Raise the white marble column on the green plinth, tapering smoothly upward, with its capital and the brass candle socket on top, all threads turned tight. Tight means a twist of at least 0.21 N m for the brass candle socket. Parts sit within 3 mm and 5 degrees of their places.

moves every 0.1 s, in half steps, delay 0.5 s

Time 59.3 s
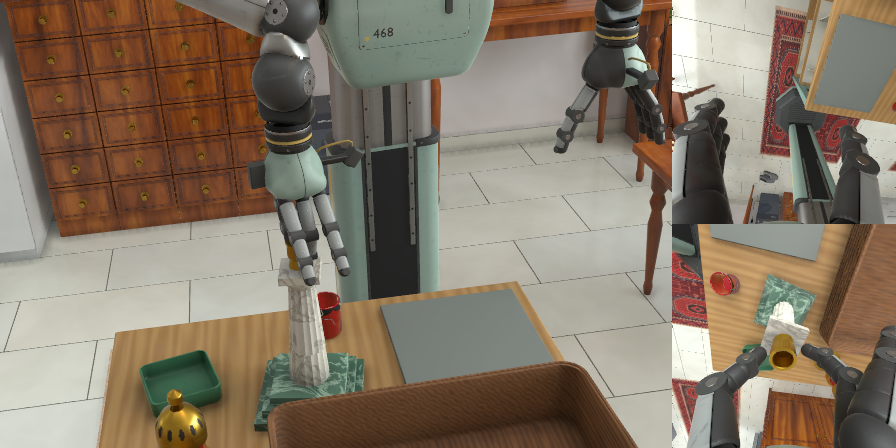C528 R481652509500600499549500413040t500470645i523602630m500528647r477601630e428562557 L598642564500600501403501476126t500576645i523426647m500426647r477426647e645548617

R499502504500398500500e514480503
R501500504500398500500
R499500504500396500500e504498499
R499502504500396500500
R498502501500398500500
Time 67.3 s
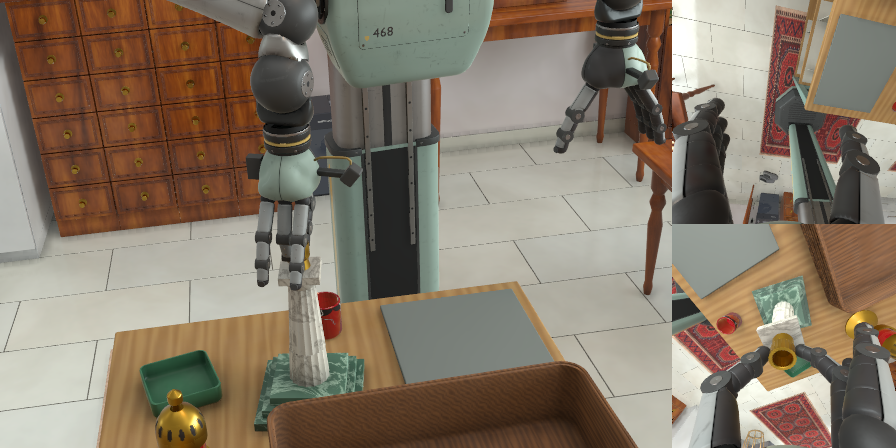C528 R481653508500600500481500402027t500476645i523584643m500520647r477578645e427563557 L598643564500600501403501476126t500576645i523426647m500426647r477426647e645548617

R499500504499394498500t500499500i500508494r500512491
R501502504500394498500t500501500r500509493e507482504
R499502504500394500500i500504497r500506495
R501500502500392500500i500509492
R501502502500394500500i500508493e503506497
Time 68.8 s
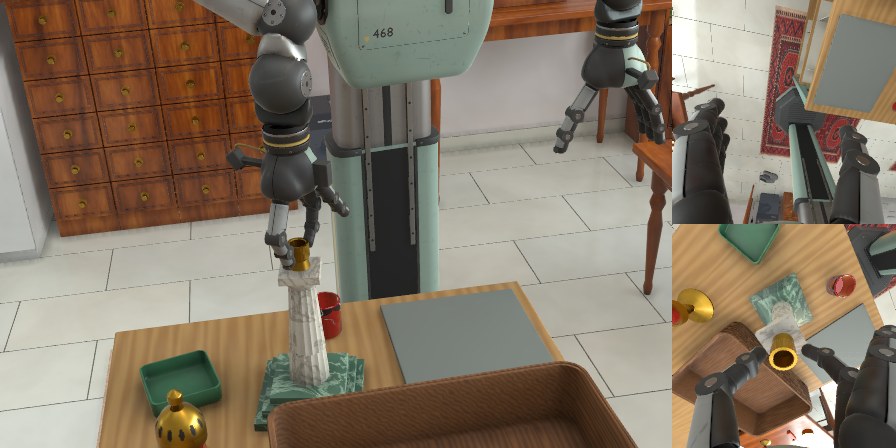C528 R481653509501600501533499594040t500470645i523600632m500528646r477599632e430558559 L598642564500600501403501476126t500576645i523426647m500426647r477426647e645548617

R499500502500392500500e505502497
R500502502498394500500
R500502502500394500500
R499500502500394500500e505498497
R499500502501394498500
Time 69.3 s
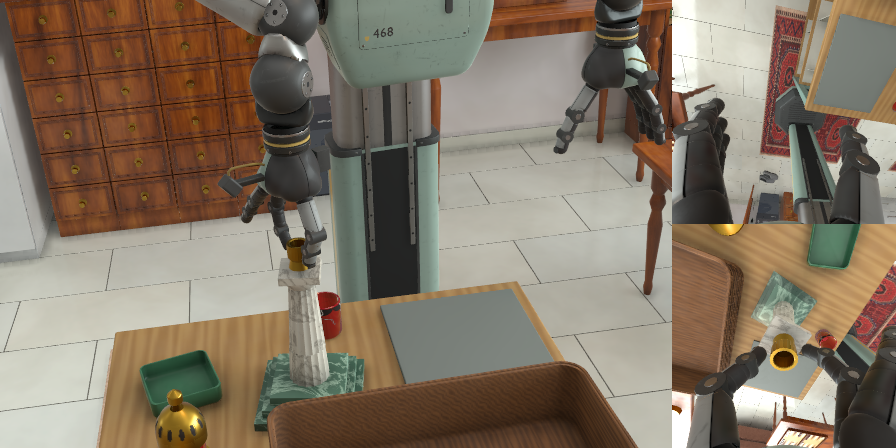C528 R481653509500600501437499578040t500470645i523602629m500528646r477603629e430557559 L598643564500600501403501476126t500576645i523426647m500426647r477426647e645548617

R500502502500394498500
R501500502498396499500e519472507
R501500502498404499500
R501500502500414500500e519474507
R500502502500432500500e527466509
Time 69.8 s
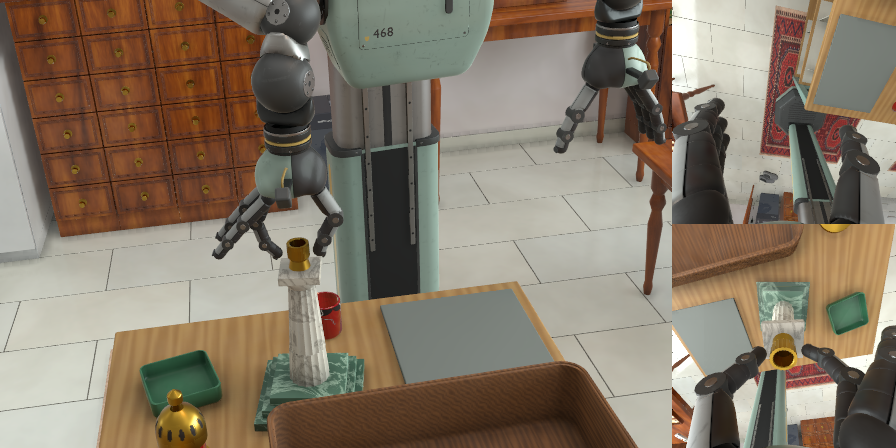C528 R481653509499600500401499488040t500470645i523602629m500528646r477603629e431557559 L598642564500600501403501476126t500576645i523426647m500426647r477426647e645548617

R499502502500466500500
R499500502
hold
hold
R499500502500502500500t500503500m500498500
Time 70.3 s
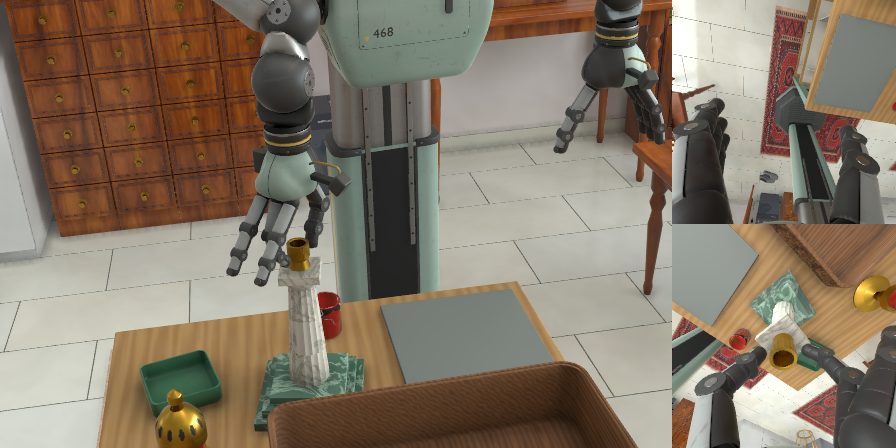C528 R481653509499600500448499415040t500470645i523602629m500528646r477603629e433552560 L598643564500600501403501476126t500576645i523426647m500426647r477426647e645548617

R499500502500504500500t500505500m500496500
R501502502500506500500e495512495
R501502502500506500500t500504500m500496500e491516494
R500502502500508500500t500504500m500496500e493512494
R499500502500518500500t500504500m500496500e493514494
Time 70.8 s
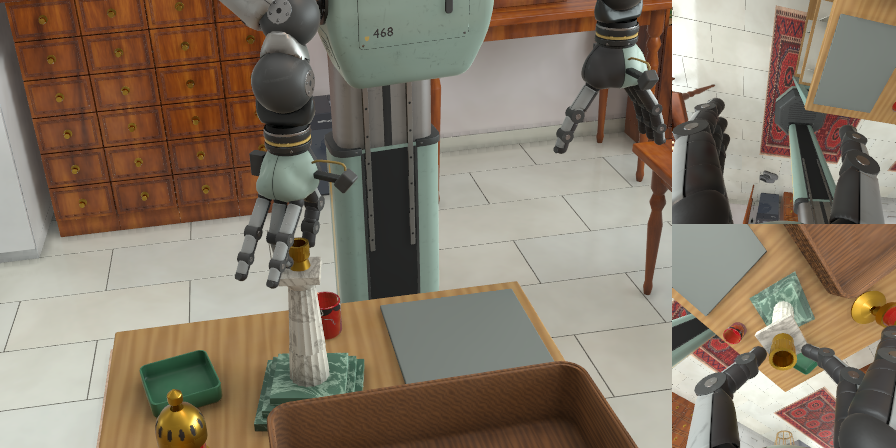C528 R481653508499600500455499411040t500470645i523602629m500528646r477603629e435549561 L598643564500600501403501476126t500576645i523426647m500426647r477426647e645548617

R499500504500552500500t500499500m500496500
R500502502500588500500t500499500m500496500
R498502501500604500500t500505499m500493498r500499501
R499502504499604502500t500517494i500495504m500477490r500495504
R499500504499606502500t500527488i500494505m500464480r500494505
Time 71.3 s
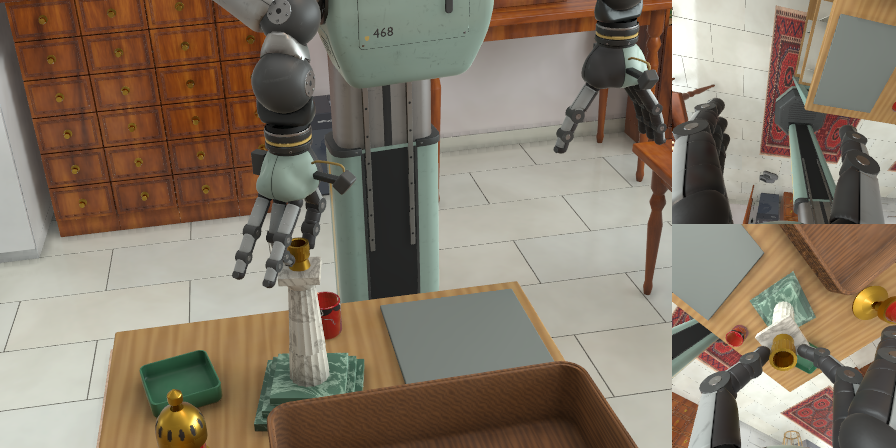C528 R481653508499600500449500414029t500476645i523602629m500523646r477603629e434552560 L598642564500600501403501476126t500576645i523426647m500426647r477426647e645548617

R501500504500606500500t500529487i500494505m500462478r500494505
R501500504500608500500i500494505m500462478r500494505e501506496
R499500504500606500500i500494505r500494505
R501500504499606502500i500493505m500461478r500493505
R501500504500606502500i500493504r500493504
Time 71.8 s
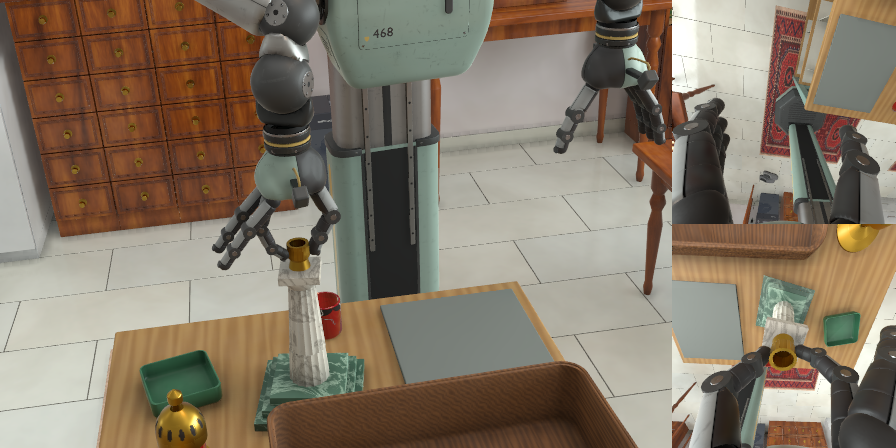C528 R481653509499600500402499481024t500478644i523600631m500519646r477600631e430557559 L598643564500600501403501476126t500576645i523426647m500426647r477426647e645548617

R501500502500606500500i500496503r500494504e501508496
R501500502500606500500i500495503r500494504
R501500502500606500500i500495503r500493504e506494500
R501500502500608500500i500498501r500497502
R501500502500606500500i500498501e503502497
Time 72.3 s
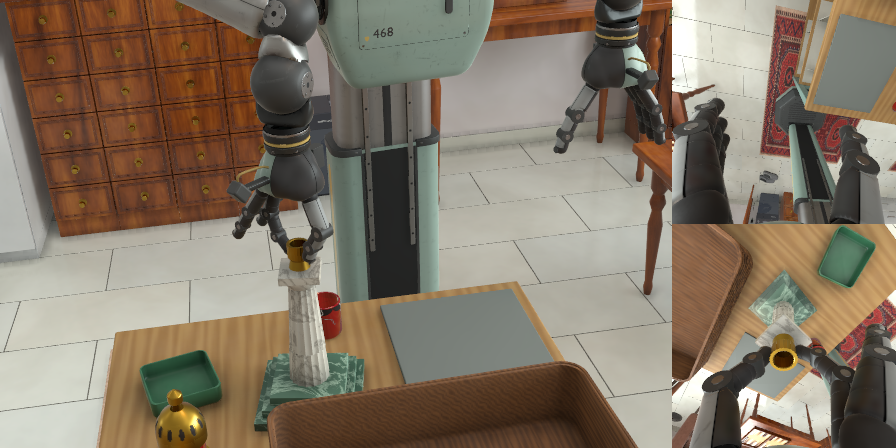C528 R481653509500600501432499574022t500479644i523591639m500519645r477591638e428562557 L598642564500600501403501476126t500576645i523426647m500426647r477426647e645548617

R501500502500606500500i500498501r500499500e505500497
R501500502500606502500r500500499e504496499
R502500500500608502500e508490500
R502500500500606500500i500498501r500497501
R502500500500606500500r500495502e502500499
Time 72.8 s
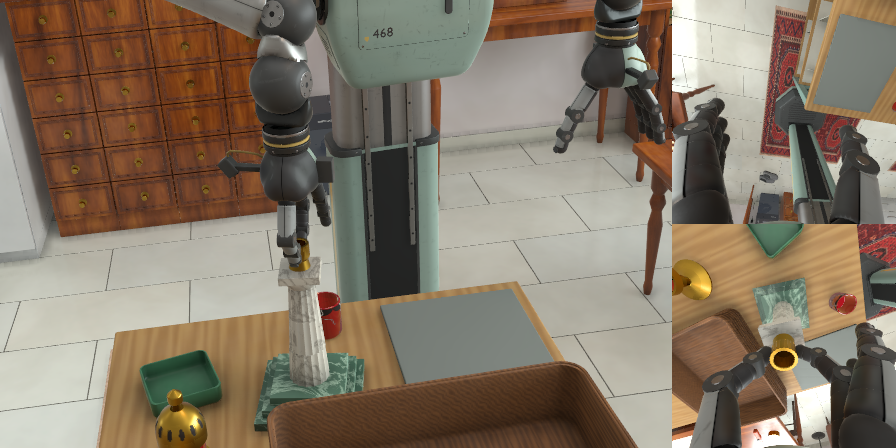C528 R481653509501600501526499596022t500479644i523585642m500519645r477583643e427563557 L598642564500600501403501476126t500576645i523426647m500426647r477426647e645548617

R502500500500606500500e508490500
R502500500500606502500
R502500500500606502500e503504497
R500500498500606500500e506492500
R500500500498606500500
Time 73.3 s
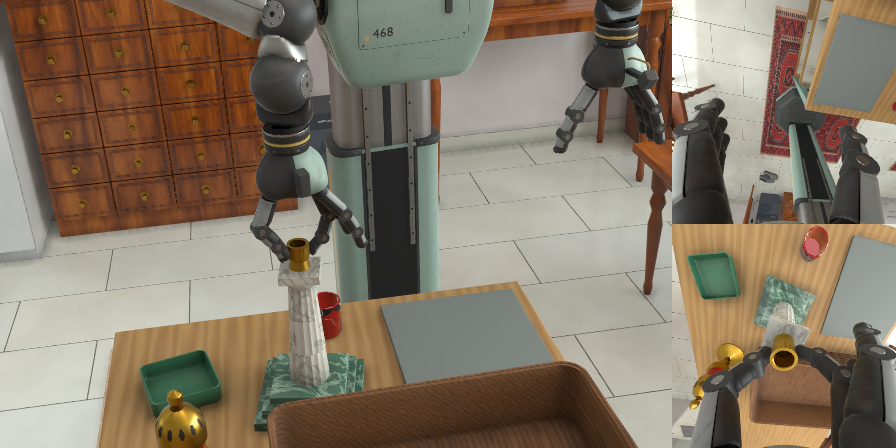C528 R481653509501600500596499529022t500479644i523582643m500519645r477582643e427564557 L598642564500600501403501476126t500576645i523426647m500426647r477426647e645548617

R500500500498608501500e503502497
R498500500500606500500e511490499
R498500499500606500500
R498500499500606500500e505502497
R498500499500600500500e500518492
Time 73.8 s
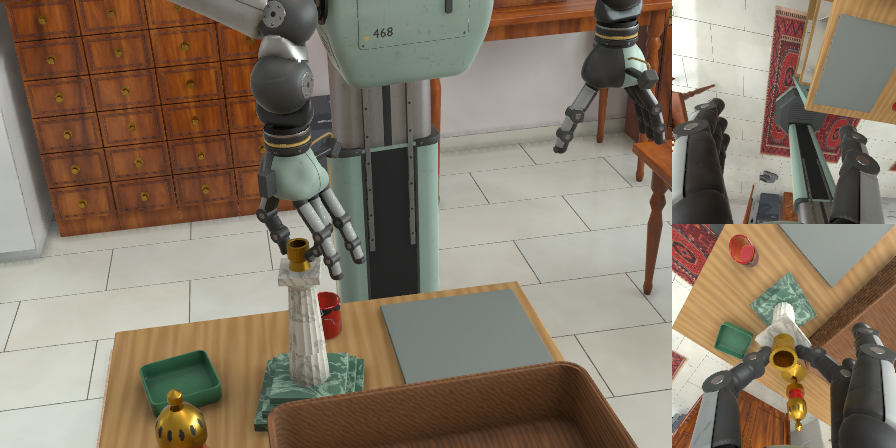C528 R481653509500600500576500435022t500479644i523582644m500518645r477578645e428563557 L598642564500600501403501476126t500576645i523426647m500426647r477426647e645548617

R498500501499562502500
R498500501500522500500
hold
hold
R498500501500496500500t500522491i500499500m500470485
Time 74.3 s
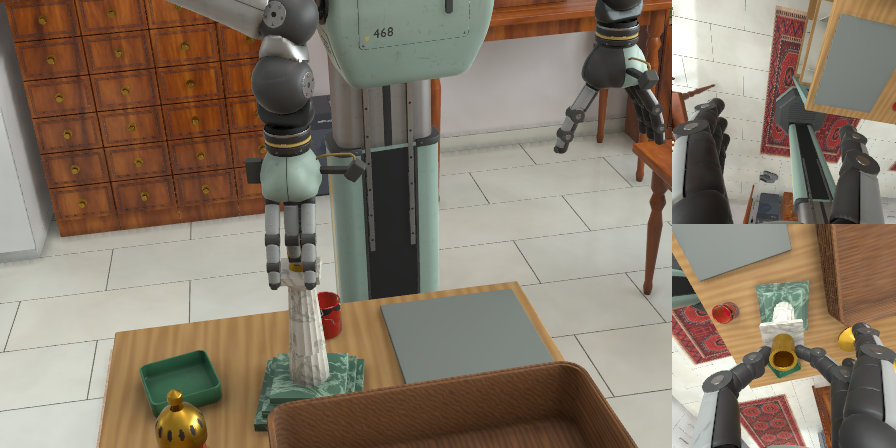C528 R481653509500600500485500401022t500479644i523582644m500518645r477578645e427564557 L598643564500600501403501476126t500576645i523426647m500426647r477426647e645548617

R498500501500494500500t500508498m500489497
R499500502500490500500t500499500i500501500m500500501e510486501
R499500502500482500500i500501500m500501500e512480503
R499500502500448500500t500500499
R500502502500412500500t500500499m500500499
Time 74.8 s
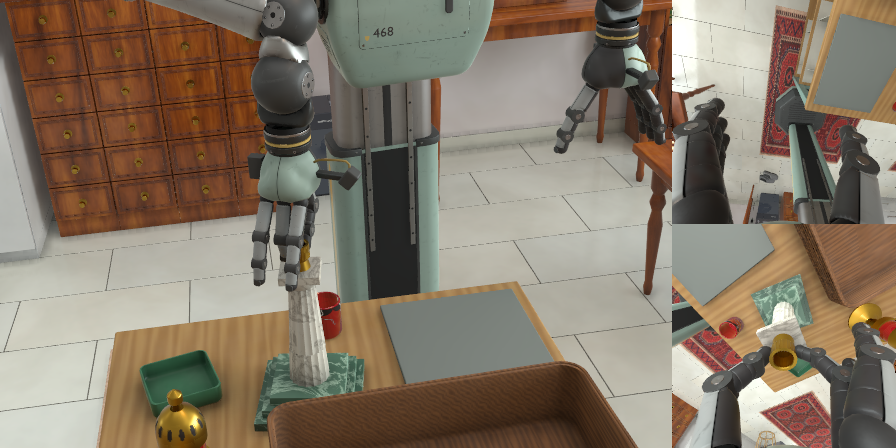C528 R481653509500600500467500405022t500479644i523582644m500518645r477578645e427566556 L598643564500600501403501476126t500576645i523426647m500426647r477426647e645548617

R500500502500394500500t500498499m500502499e510482502
R499500504500392500500t500495500i500507496m500507500r500508496
R501502504498394499500t500494500i500511493r500513493e509480504
R501502502500394498500t500496501i500511493m500505501r500514492
R499500504500392500500t500499501i500510493r500513492
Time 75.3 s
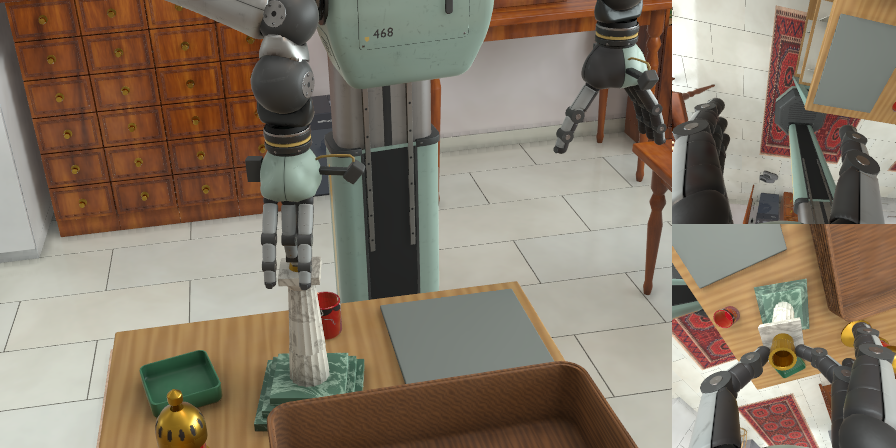C528 R481653508500600500497500400028t500475645i523582644m500521646r477578645e428564557 L598643564500600501403501476126t500576645i523426647m500426647r477426647e645548617

R499500504500394500500i500510492r500511493
R499502504500394500500i500509493r500509493
R501502502501394498500r500506495
R501502504500394500500
R499500502498394499500i500501499e502502499
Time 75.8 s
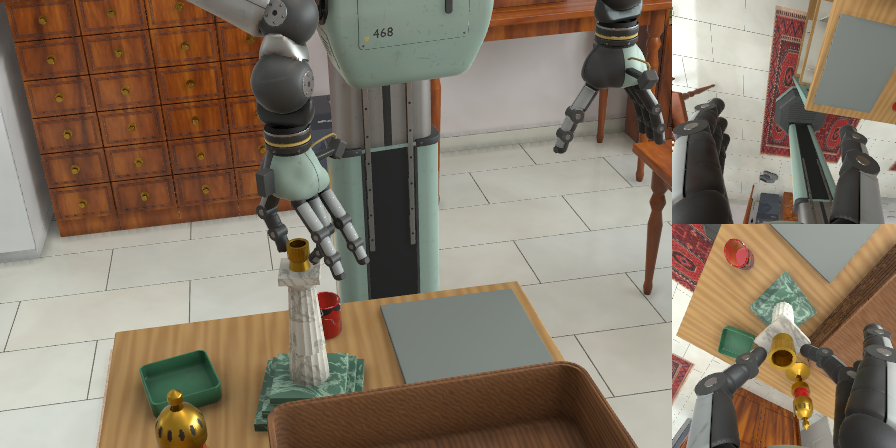C528 R481653508500600500583500445039t500470645i523592638m500527646r477591638e429560558 L598642564500600501403501476126t500576645i523426647m500426647r477426647e645548617

R499500504500394500500r500501499
R497502503500394500500
R499500502501392498500e503500497
R499502504500394498500
R500502502498394500500e505500497
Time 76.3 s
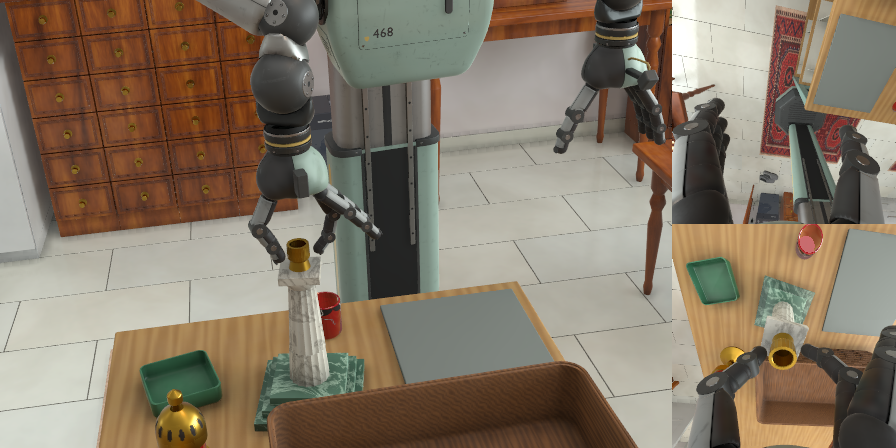C528 R481653509500600500591500541039t500471645i523602630m500527646r477602630e430557559 L598643564500600501403501476126t500576645i523426647m500426647r477426647e645548617

R499500502498392499500
R499500504500392500500
R500500502500394500500e507498498
R499502502500394500500
R500502502500394500500
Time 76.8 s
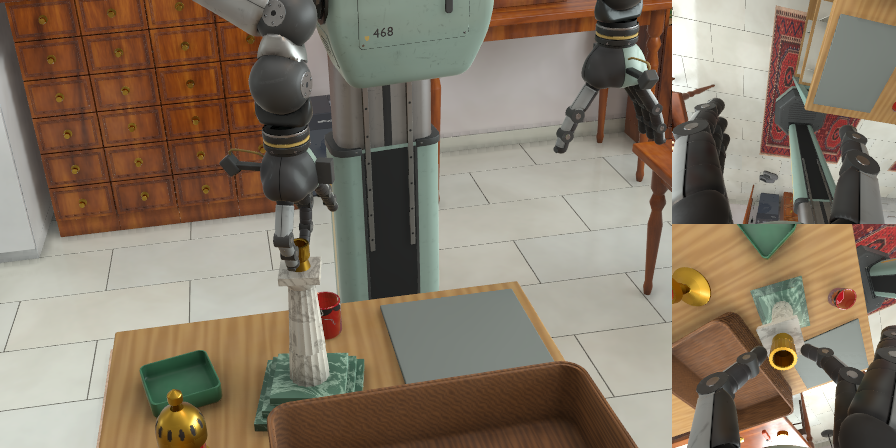C528 R481653509501600501514499599039t500471645i523602630m500527646r477602629e430558559 L598642564500600501403501476126t500576645i523426647m500426647r477426647e645548617

R499500502499394498500e501502498
R499500502501394498500
R500502502500394500500e507498498
R499502502498394499500e503502497
R500502502500394500500
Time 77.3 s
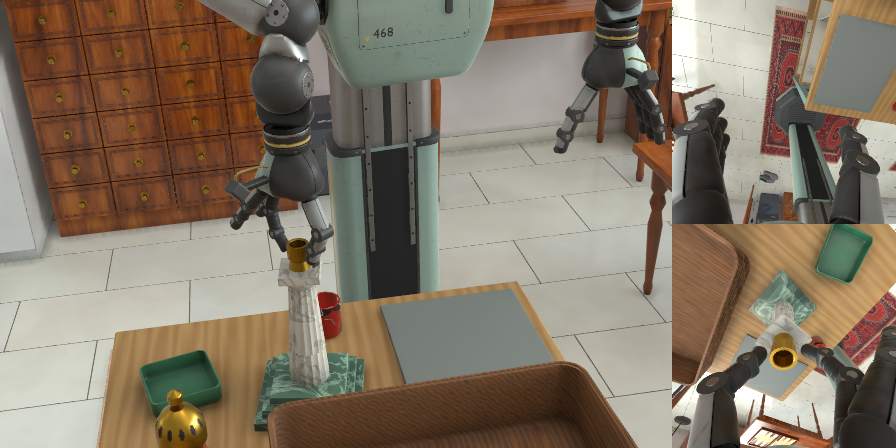C528 R481653509499600501423499564039t500471645i523602630m500527646r477602629e431557559 L598643564500600501403501476126t500576645i523426647m500426647r477426647e645548617

R500500502500396500500
R501500502501410498500
R501500502500426498500
R501502502498436500500e526462511
R501502502498458499500e533454515
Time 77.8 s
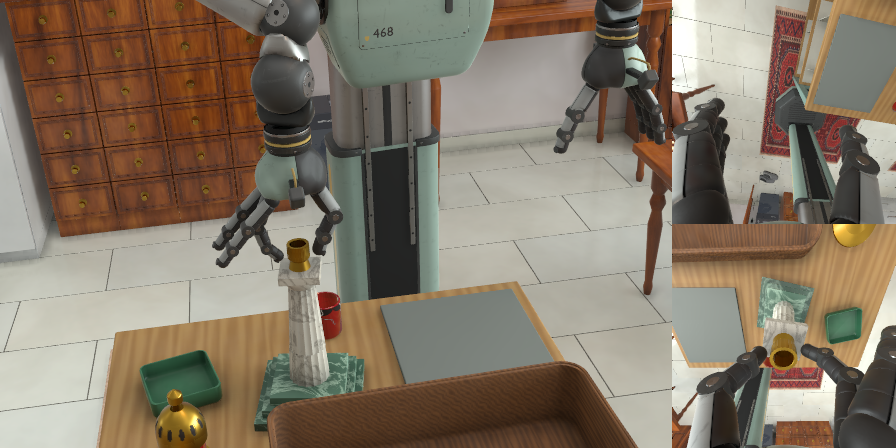C528 R481653509499600500405499468039t500471645i523602630m500527646r477602629e430557559 L598642564500600501403501476126t500576645i523426647m500426647r477426647e645548617

R499498502500484500500
hold
hold
hold
hold
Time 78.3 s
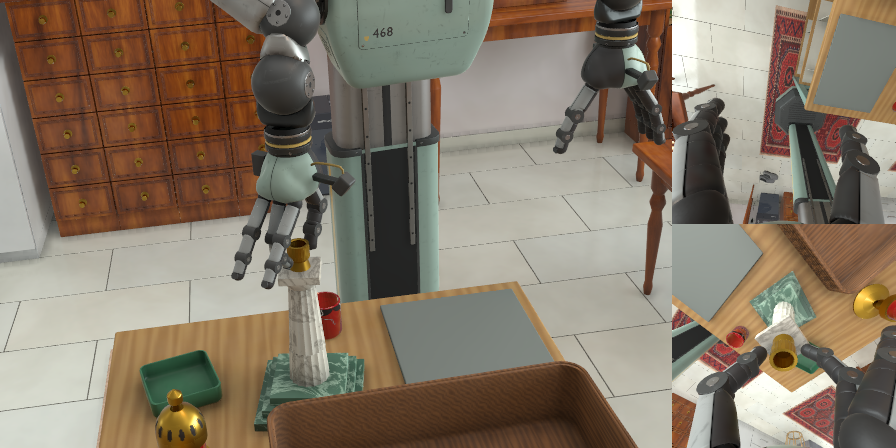C528 R481653508499600500452499412039t500471645i523602630m500527646r477602629e433552560 L598643564501600501403501476126t500576645i523426647m500426647r477426647e645548617

R499502504500502500500t500504499m500497500
R499502504500504500500t500506499m500495500e497508495
R499500504500506500500t500506500e493512494
R500500502500506500500t500505500m500495500e495512495
R499502502500508500500t500505500m500495500e495512495
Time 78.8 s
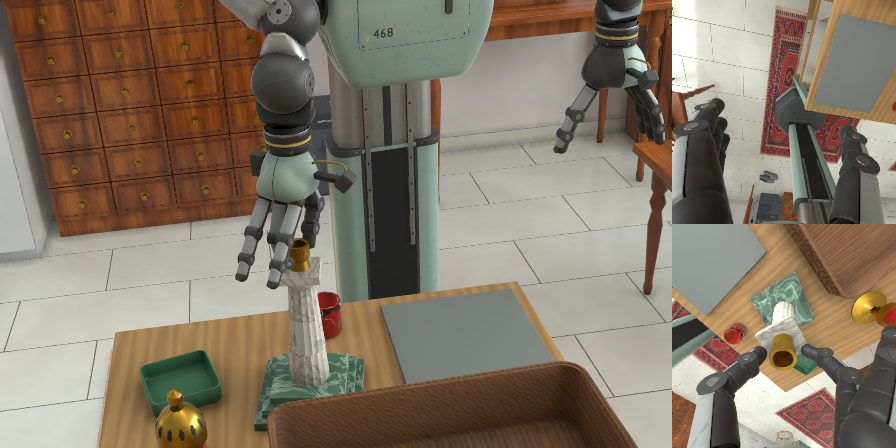C528 R481653508500600500455500411039t500471645i523602630m500527646r477602629e435549561 L598642564500600501403501476126t500576645i523426647m500426647r477426647e645548617

R499502502498518499500t500499500m500495500e493516494
R500502502500552502500t500505499m500493498
R498502501500586502500t500516494i500496503m500477490r500495504
R499500502500602500500t500527488i500494505m500464480r500494505
R499500504500606500500t500530486i500494505m500462478r500494505
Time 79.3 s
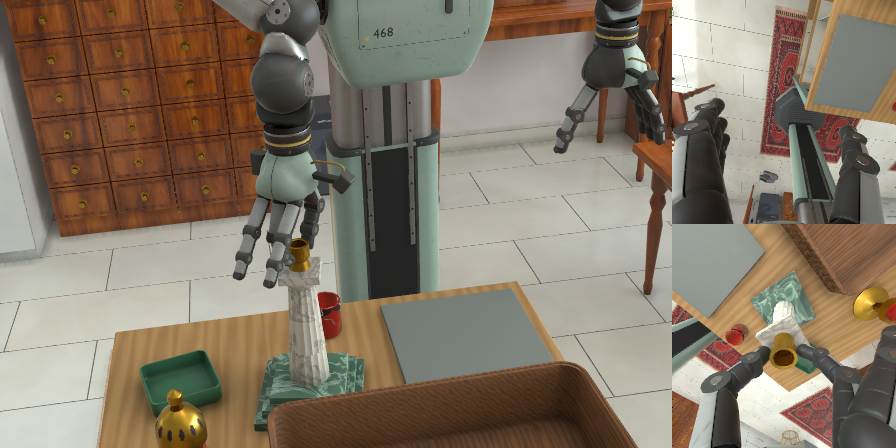C528 R481653509500600500451500413028t500476645i523602630m500522647r477602629e433552560 L598643564500600501403501476126t500576645i523426647m500426647r477426647e645548617

R499500504500608500500i500494505m500461478r500494505
R499500504499608502500t500529486i500494505r500494505
R499500504499606502500i500493505r500493505e501504496
R499500504500606500500i500493504r500493504
R499500504500608500500i500496503r500494504
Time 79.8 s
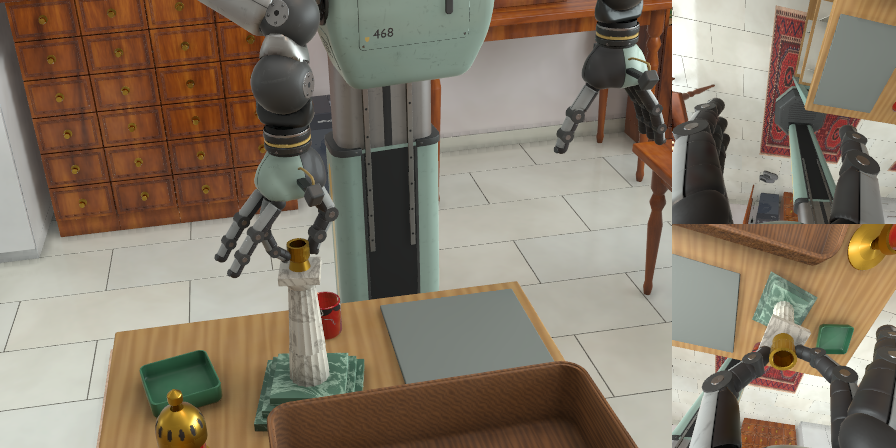C528 R481653509500600500407500462023t500478645i523598633m500518646r477598633e431557559 L598643564500600501403501476126t500576645i523426647m500426647r477426647e645548617

R499500504500606500500i500495503m500461477r500493504
R499500504500606500500i500495503r500493504e501508496
R501500504500606500500i500498501r500496502e506494500
R501500504499606502500i500498501r500497502e508490500
R501500502500608502500i500498501r500497501
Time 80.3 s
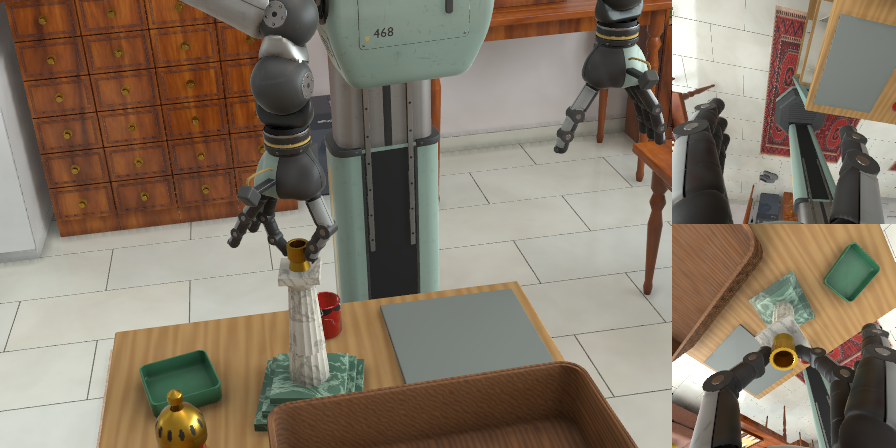C528 R481653509500600501419500558022t500479644i523588640m500519646r477588640e428561558 L598643564500600501403501476126t500576645i523426647m500426647r477426647e645548617

R501500502500606500500e501506496
R501500502500606500500e502500499
R501500502500606500500i500498501r500498501e506492500
R501498502500604500500e506490501
R501500502500606500500
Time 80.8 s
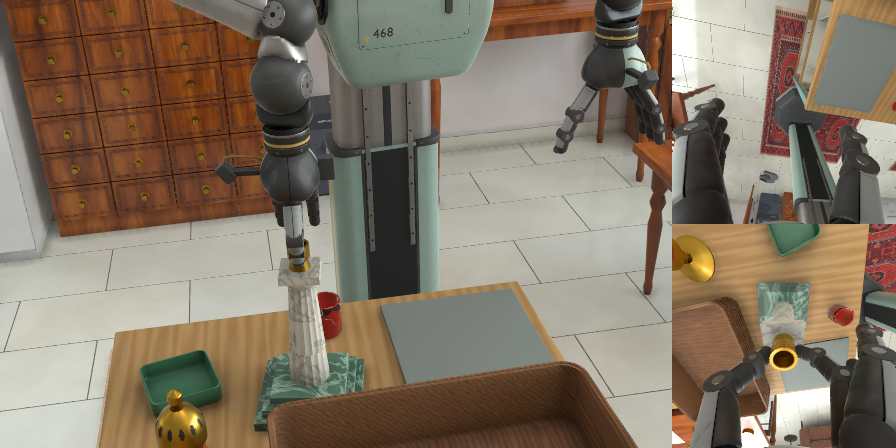C528 R481653509500600500507500600022t500479644i523585642m500519646r477582644e427563557 L598642564500600501403501476126t500576645i523426647m500426647r477426647e645548617

R501500502500606500500e504498499
R500500500500606500500e508490500
R500500500500606502500
R500498500500608502500e503502497
R500500500500606500500e506490500
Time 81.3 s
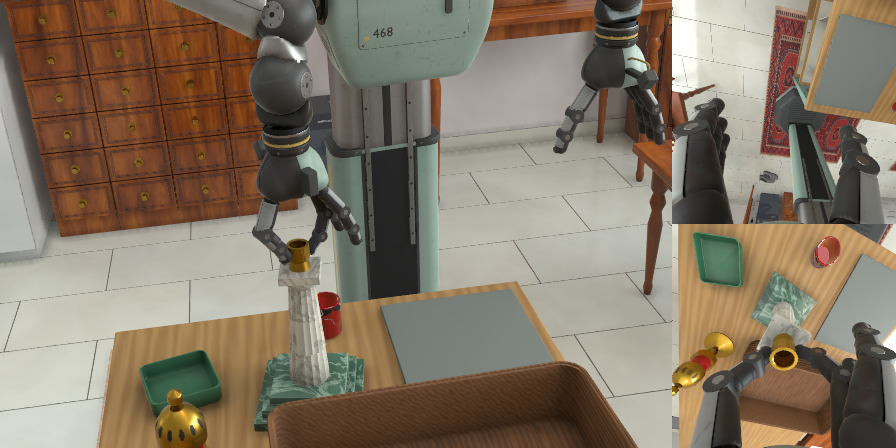C528 R481653509501600500588499547022t500479644i523582644m500519646r477578645e427563557 L598643564500600501403501476126t500576645i523426647m500426647r477426647e645548617

R500500500500606500500
R500500500500606500500e505500497
R500500500500606500500e508490502
R499498502499608502500
R498498501499608502500
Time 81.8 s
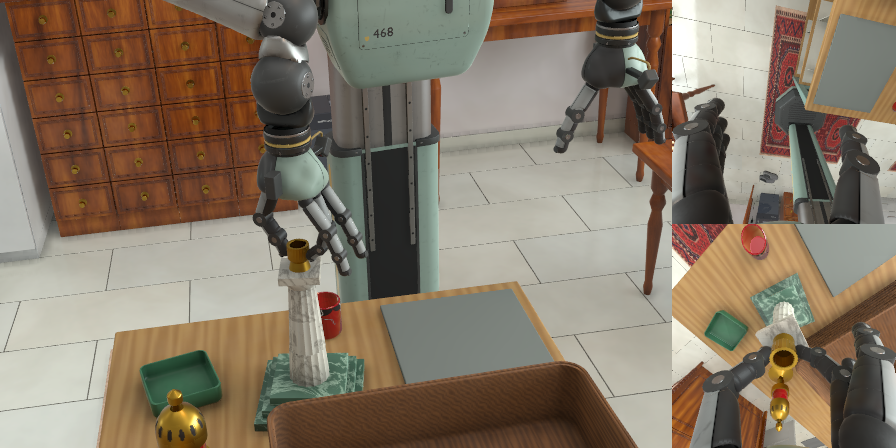C528 R481653509500600500587500451022t500479644i523582644m500519646r477578645e427564557 L598642564500600501403501476126t500576645i523426647m500426647r477426647e645548617

R498500501500598500500
R498498501500560500500e498516493
R498498501500522500500
hold
hold
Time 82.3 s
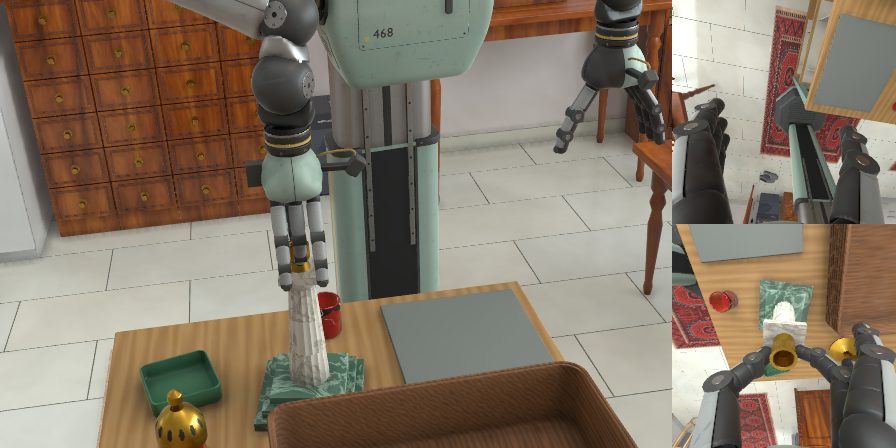C528 R481653509500600500504500400022t500479644i523582644m500519646r477578645e428563557 L598643564500600501403501476126t500576645i523426647m500426647r477426647e645548617

R499500502500500500500
hold
hold
hold
R500502502500500500500
hold
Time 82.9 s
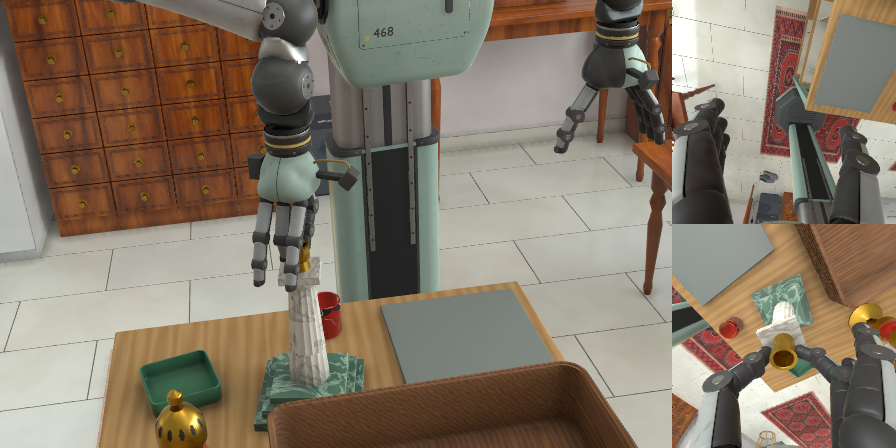C528 R481653509500600500467500406022t500479644i523582644m500519646r477578645e426567556 L598643564500600501403501476126t500576645i523426647m500426647r477426647e645548617

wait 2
R500500502t500527487i500499500m500462479
R500500502500496500500t500514495m500480492
R500498502500492500500t500499500i500501500m500499500e508488500
R500498500500490500500i500501500m500501500e510480502
R499500502500482500500e510480503
R501500502500448500500t500500499m500501500
R501500502500412500500m500501500
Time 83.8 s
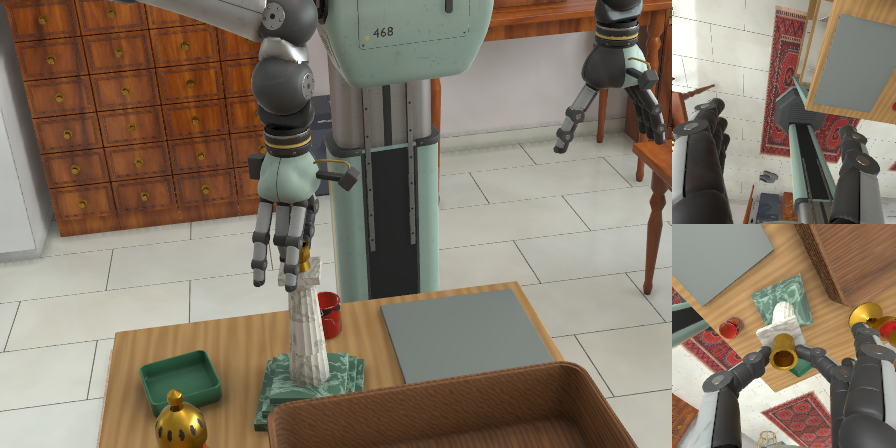C528 R481653509500600500467500406022t500479644i523581644m500519646r477578645e426567556 L598643564500600501403501476126t500576645i523426647m500426647r477426647e645548617

R499502502500396500500t500496500i500502498m500505500r500503499e509480504
R499502502500394500500t500494500i500510493m500506500r500514492
R499500502500394500500t500493500i500513492r500517490
R501500504500394498500t500496500i500515490m500503500r500517489
R501502504500392498500t500499500i500511492r500512491
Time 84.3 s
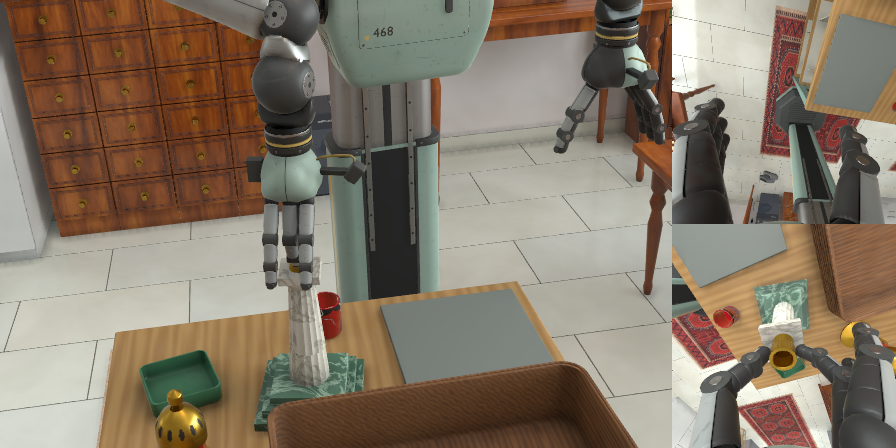C528 R481653509500600500498500400028t500476645i523582644m500521646r477578645e427564557 L598642564500600501403501476126t500576645i523426647m500426647r477426647e645548617

R499502504500392500500i500508494r500508493
R501500502498392499500e512480503
R501500504498394499500i500503498r500503497
R499502504500392500500
R499502504500392500500r500501499e505502497
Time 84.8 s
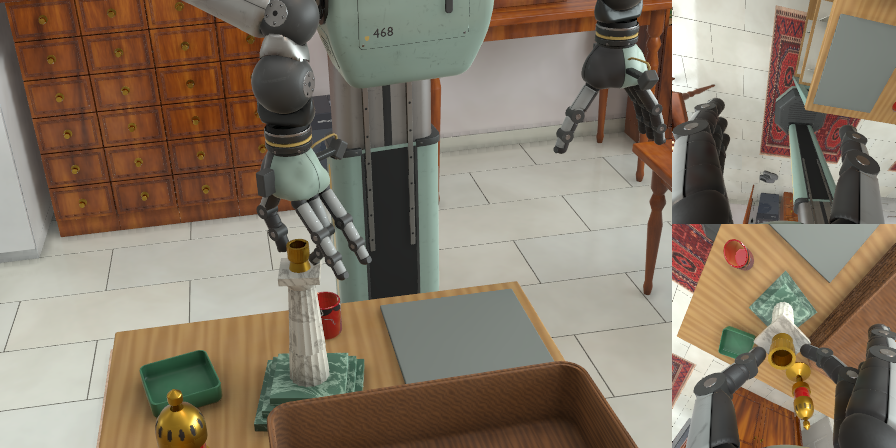C528 R481653509500600500583500444040t500469645i523596635m500527646r477596635e429561558 L598643564500600501403501476126t500576645i523426647m500426647r477426647e645548617

R499500502501394498500
R500502502500394498500
R499500502498394499500e505500497
R499500504500394500500
R499502504500394500500
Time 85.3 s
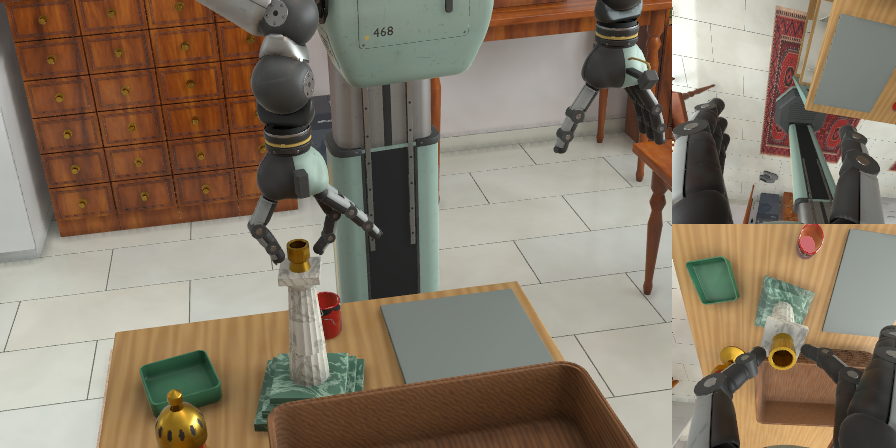C528 R481653509500600500591500542040t500470645i523602630m500527646r477602629e430557559 L598643564500600501403501476126t500576645i523426647m500426647r477426647e645548617

R499500502498394499500e505502497
R500502502500394500500
R498502501500394500500e505500497
R499500502498394499500
R499502504500394498500
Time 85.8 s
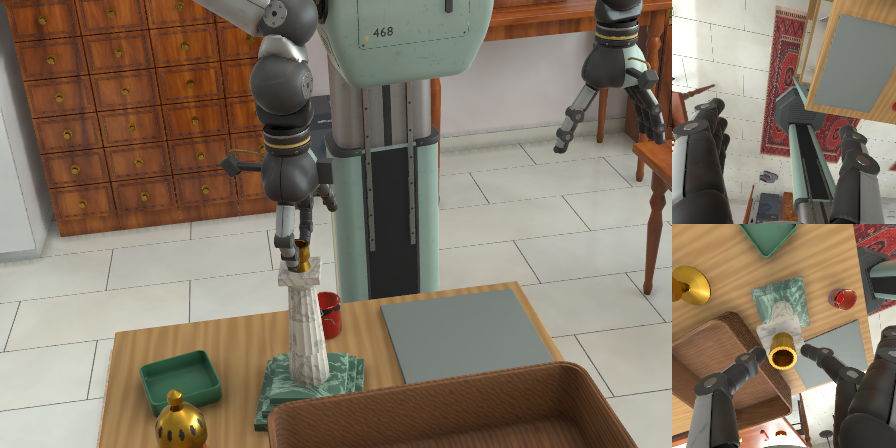C528 R481653509501600501512499599040t500470645i523602629m500527646r477602629e430558559 L598642564500600501403501476126t500576645i523426647m500426647r477426647e645548617

R499500502500394500500e503502497
R500500502498392500500
R500502502500394500500
R499500502500394500500e505500497
R499500502501394498500
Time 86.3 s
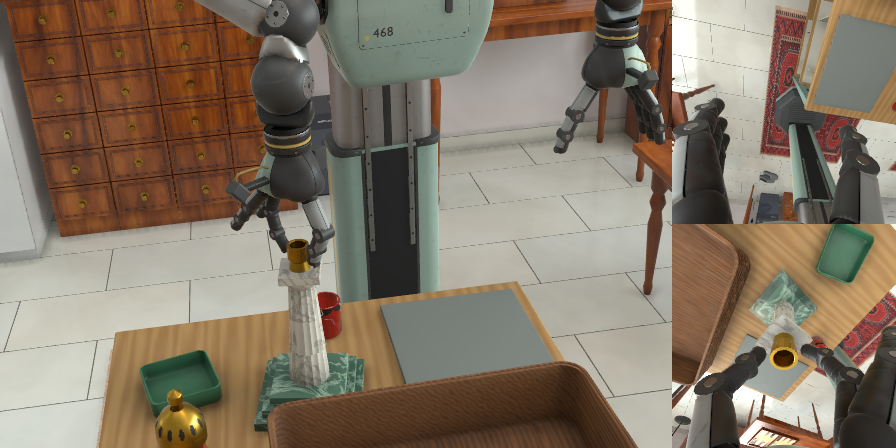C528 R481653509500600501423499564040t500470645i523602629m500527646r477602629e430557558 L598642564500600501403501476126t500576645i523426647m500426647r477426647e645548617

R500502502500400498500
R502500501498438499500
R499502502500478500500
hold
hold
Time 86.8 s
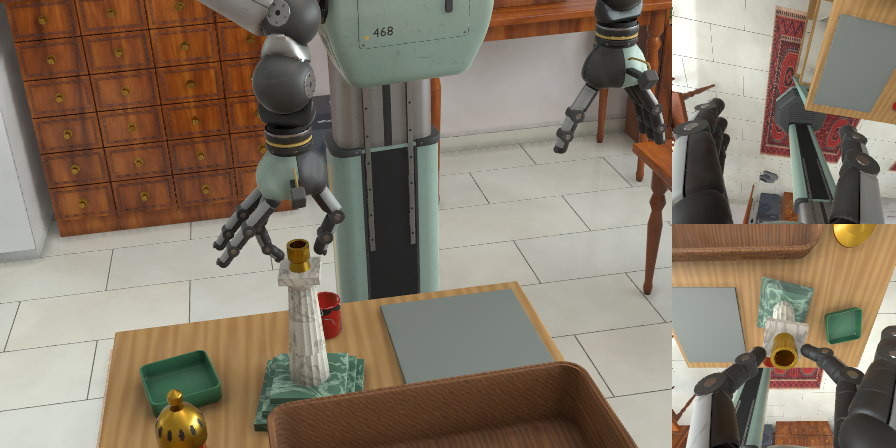C528 R481653509499600500405499468040t500470645i523602629m500527646r477602629e430557558 L598643564500600501403501476126t500576645i523426647m500426647r477426647e645548617

R501500504500502500500t500501500m500499500
R501500504500504500500t500504500m500496500
R501500502498506499500
R500502502498508500500t500504500m500496500
R499502504500508500500t500504500m500496500
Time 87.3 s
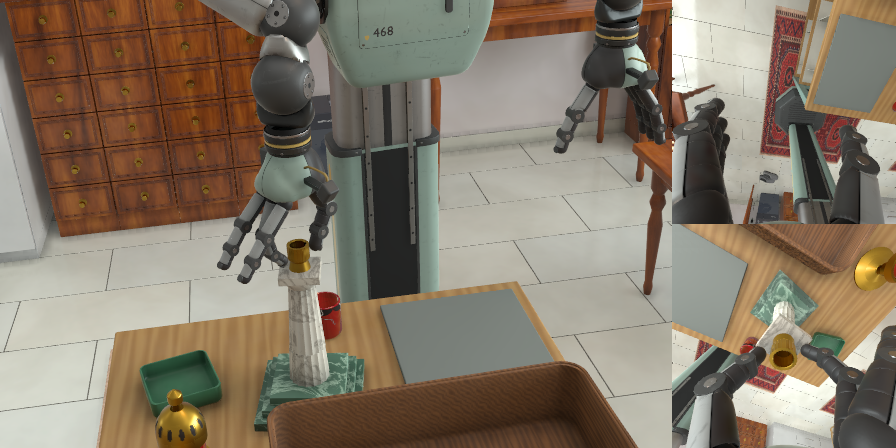C528 R481653509500600500424500435040t500470645i523602629m500527646r477602629e431556559 L598643564500600501403501476126t500576645i523426647m500426647r477426647e645548617

R499502504500516500500t500504500m500496500
R499500502499546502500t500504500m500496500
R500502502500578502500t500504500m500501500
R501502504500590500500t500503499m500493498
R501502504500592500500t500514495i500496503m500476490r500498502e499510496
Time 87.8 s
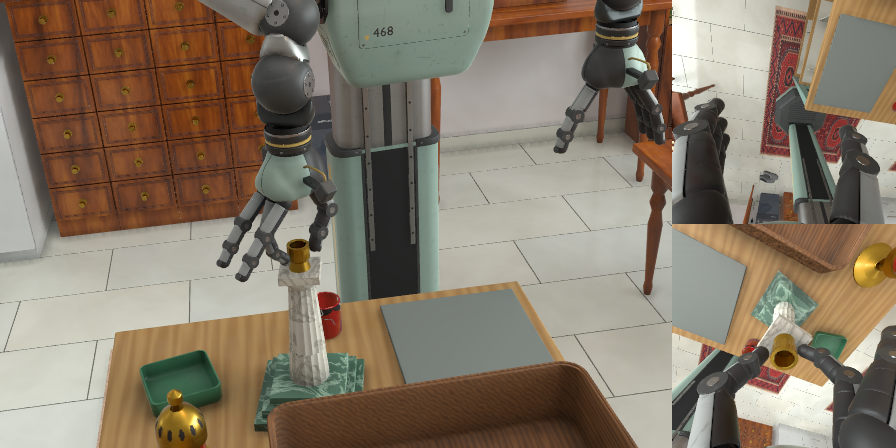C528 R481653509500600500421500439032t500474644i523602629m500523646r477602629e430557559 L598643564500600501403501476126t500576645i523426647m500426647r477426647e645548617

R499500504500594500500t500523490i500494505m500462480r500495504
R501500502500594500500t500526488i500494505m500460477r500494505
R501500502500594500500t500527487i500494505m500460477r500494505
R501498502500594500500i500494505r500494505e501508496
R501498502500594500500i500493505r500493505
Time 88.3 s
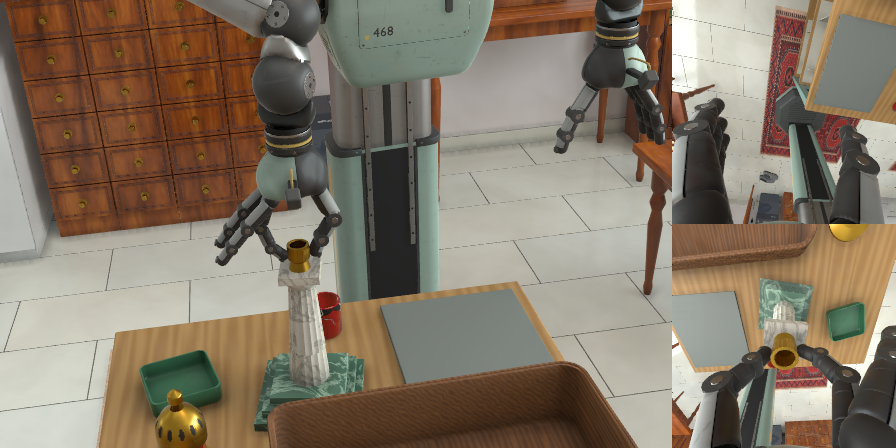C528 R481653509499600500400499493026t500478644i523602630m500521646r477602629e429559558 L598643564500600501403501476126t500576645i523426647m500426647r477426647e645548617

R501500504500594502500i500493504r500493504e506492500
R501498504500594502500i500496503r500493504
R501498504500592500500i500495503r500493504e504498499
R501500504500582500500i500494503r500494504
R501498504500570500500i500498501r500494503e504496499
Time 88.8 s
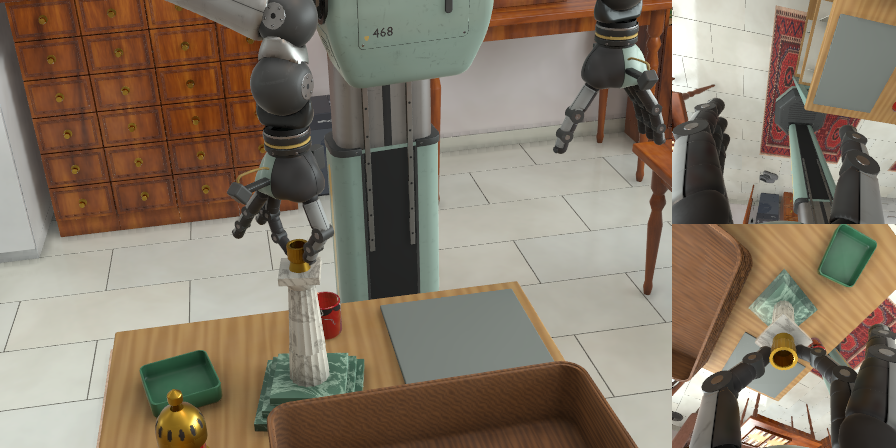C528 R481653509500600501432500573022t500479644i523594637m500519646r477594636e428563557 L598643564500600501403501476126t500576645i523426647m500426647r477426647e645548617

R501498504500568500500i500498501r500494503e508486502
R501498504500566500500i500497502r500494503
R501498504500566500500
R501500502500566500500
R503500505500566500500i500500499e507494498
